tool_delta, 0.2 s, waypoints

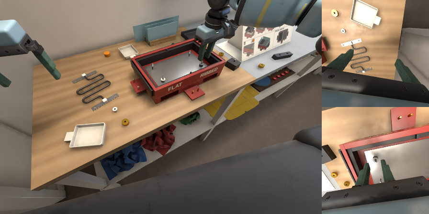R 183 327 492, 0 100 1, -86 0 -51, 30. L -336 230 254, -1 100 0, -97 -1 -24, 110. Base. Head -14 55. Camera 422, 0 82 57, 100 0 0

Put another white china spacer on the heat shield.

R501500468500500494500 L500500500 B500500500
